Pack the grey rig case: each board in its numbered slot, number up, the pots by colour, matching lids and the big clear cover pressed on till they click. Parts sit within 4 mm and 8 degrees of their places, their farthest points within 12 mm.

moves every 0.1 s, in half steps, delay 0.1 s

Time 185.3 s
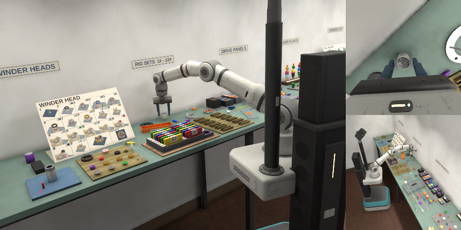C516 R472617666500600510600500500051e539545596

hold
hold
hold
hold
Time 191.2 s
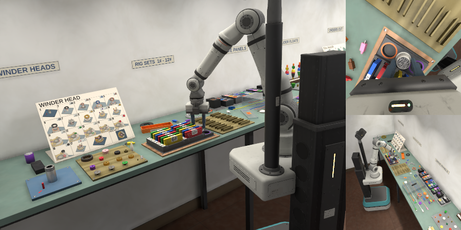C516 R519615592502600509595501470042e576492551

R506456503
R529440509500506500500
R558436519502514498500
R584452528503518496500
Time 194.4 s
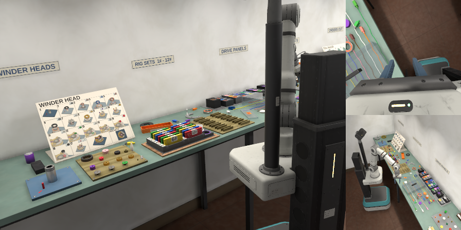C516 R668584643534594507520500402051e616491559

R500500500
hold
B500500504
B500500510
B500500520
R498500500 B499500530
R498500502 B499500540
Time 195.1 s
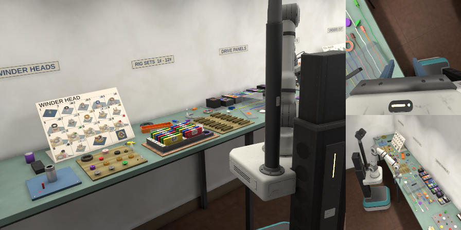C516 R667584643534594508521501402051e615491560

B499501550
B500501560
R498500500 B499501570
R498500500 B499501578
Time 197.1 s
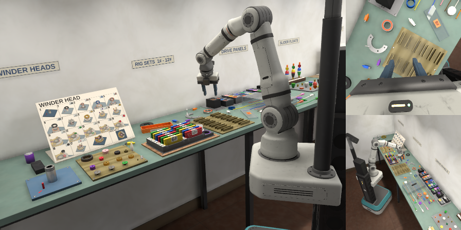C516 R539584636512594533594500466051e582491548

B501514591
B500514587
R504500503 B501518576
B498516571
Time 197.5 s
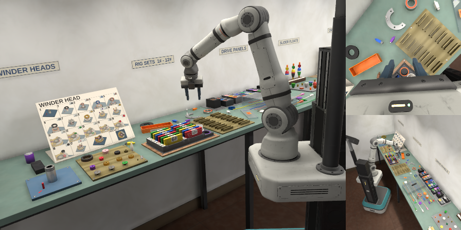C516 R514584618504594534599501487051e575491540

B498517566
B499519558
R497500495 B499518550
B498519542
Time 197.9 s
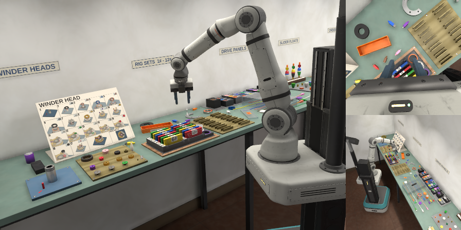C516 R500584602499594535600500502051e572491535

B498520531
R500500500 B497520523
R503500505500502502500 B498520515
B501520510
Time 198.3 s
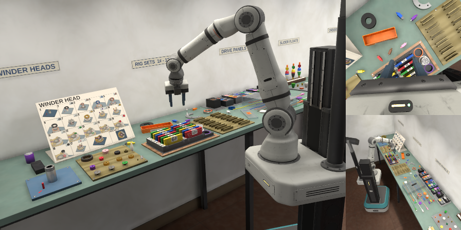C516 R494584595496594535600500509051e571491533

R500500500500500500500 B505520507
B509520503
B514520497
B519520494
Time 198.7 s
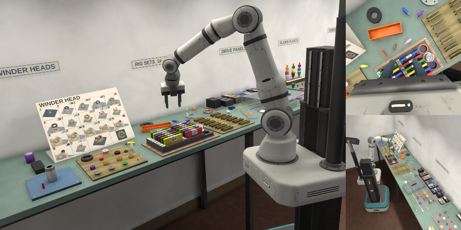C516 R488584589494594534599501513051e567491530

B523519494
B528519496
B532519498
R498500500 B536518499
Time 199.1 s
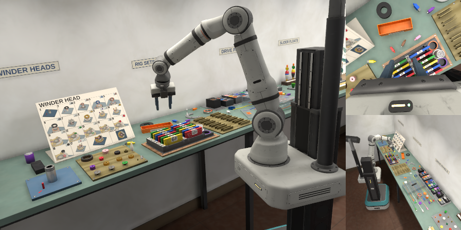C516 R476584583493594534599501516051e556491526

B539518501
B543518503
B546517505
B549517506
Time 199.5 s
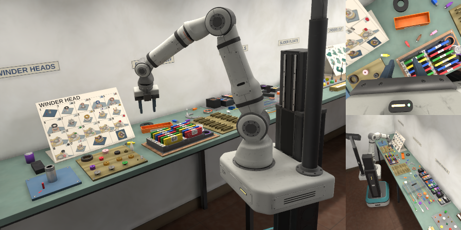C516 R456584573492594534598501520051e539491520

B550517507
B552516508
B554516509
B555516510
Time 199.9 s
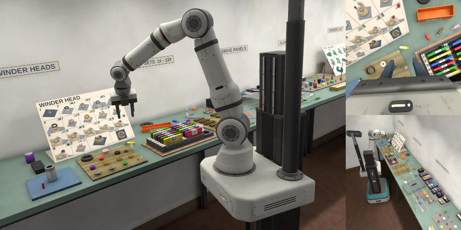C516 R431584559490594533597501525051e517491511

B555516510
B555516510
B554516510
B553515510
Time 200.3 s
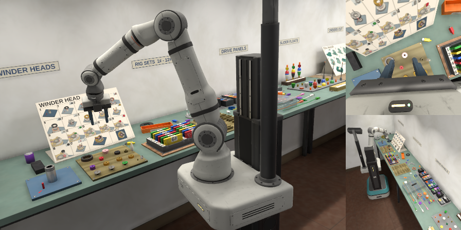C516 R405584543488594533595501531051e493491500

B552515509
B551515509
B548515508
B545515506
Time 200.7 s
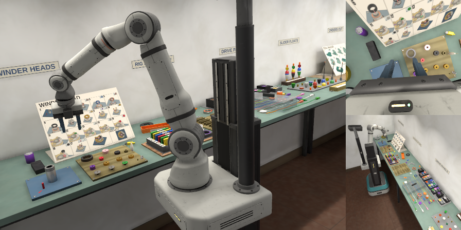C516 R380584525486594532593501537051e472491487

B543515505
B540515503
B536515502
B533515500
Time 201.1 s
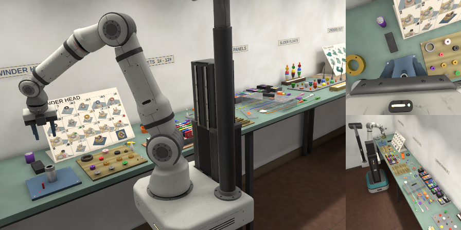C516 R361584509485594531591501541051e454491476

B530515498
B525515497
B521515494
B516516492
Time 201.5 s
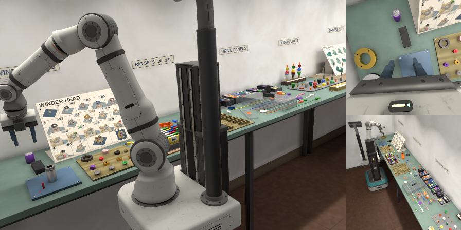C516 R348584498484594531589501545051e442491468

B511516489
B507516488
hold
hold
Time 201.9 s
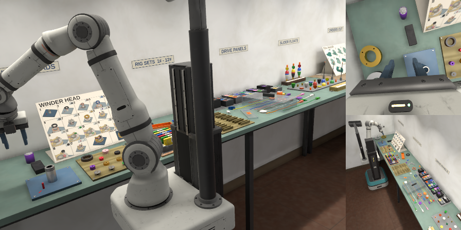C516 R343584494483594531589501546051e437491465

hold
hold
hold
R494504513498506500500 B500500500
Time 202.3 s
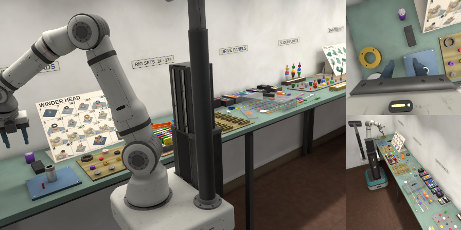C516 R343584495484594531590501544051e437491465

R486512530494514499500
R476520551488524500500
R470524566486532499500
R466526573486536499500
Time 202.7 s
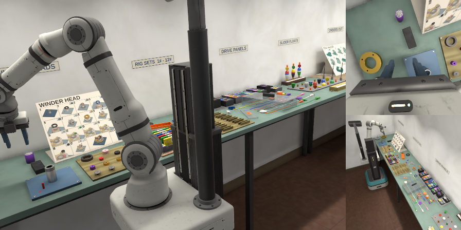C516 R341586501487595528594502535051e432493468

R464530573486536499500
R466528573486536501500
R466526573486536501500
R464526573486536499500
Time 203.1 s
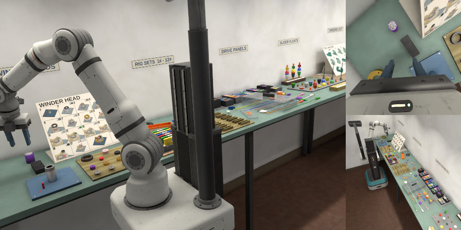C516 R333592517494598519600505509051e419500477

R462528574484536499500
R462530576484534499500
R464532575486534499500
R468534563488532500500
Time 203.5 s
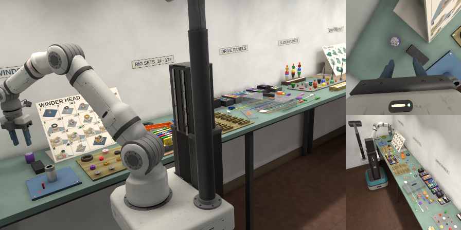C516 R325599533498600508598503482051e406511490

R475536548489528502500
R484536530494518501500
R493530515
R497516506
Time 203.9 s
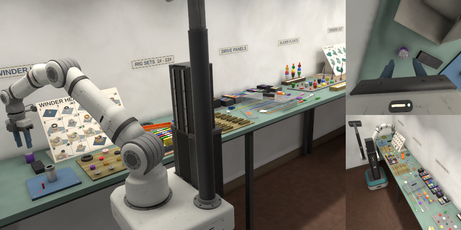C516 R320606544499600501593501462051e399523499

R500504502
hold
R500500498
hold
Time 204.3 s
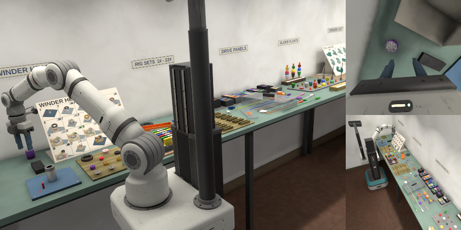C516 R320608544499600501593501462051e398524500

hold
R496500509504496499500
R492500521509492498500
R487500536515488495500
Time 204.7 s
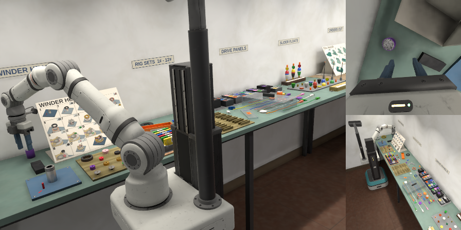C516 R319608545500600502593501463051e398524500

R483500548521484494500
R483500550521482494500
R484500544519484495500
R488498532515490497500
